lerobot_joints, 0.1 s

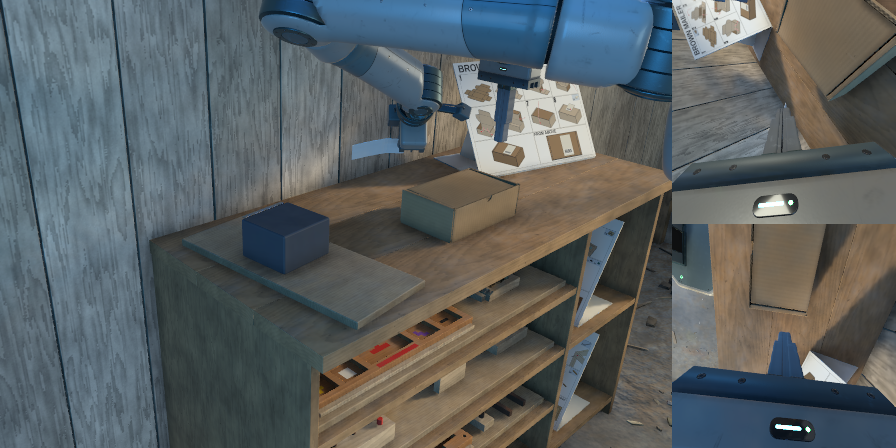R joints 93 31 -104 91 92 -78 -40, 656 -171 156, 0 0 -100, 99 15 0, 0. L joints 96 39 -123 117 14 -39 2, 683 88 176, 67 -45 -59, -50 32 -81, 0. Torso joints 760. Base. Camera -346 960 583, 75 -52 -41, -56 -83 3
{"right_j1.pos": 93.0, "right_j2.pos": 31.3, "right_j3.pos": -103.7, "right_j4.pos": 90.8, "right_j5.pos": 92.2, "right_j6.pos": -77.9, "right_j7.pos": -39.5, "right_grip.pos": 0, "left_j1.pos": 96.0, "left_j2.pos": 39.1, "left_j3.pos": -123.0, "left_j4.pos": 117.4, "left_j5.pos": 14.0, "left_j6.pos": -39.2, "left_j7.pos": 1.7, "left_grip.pos": 0, "t1.pos": 759.9, "forward.pos": 0.0, "left.pos": 0.0, "turn_left.pos": 0.0}

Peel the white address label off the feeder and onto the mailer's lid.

{"right_j1.pos": 93.3, "right_j2.pos": 31.3, "right_j3.pos": -104.0, "right_j4.pos": 90.8, "right_j5.pos": 92.4, "right_j6.pos": -77.7, "right_j7.pos": -39.6, "right_grip.pos": 0, "left_j1.pos": 88.4, "left_j2.pos": 42.0, "left_j3.pos": -118.0, "left_j4.pos": 115.0, "left_j5.pos": -1.0, "left_j6.pos": -22.4, "left_j7.pos": -2.1, "left_grip.pos": 0, "t1.pos": 759.3, "forward.pos": 0.0, "left.pos": 0.1, "turn_left.pos": 0.0}
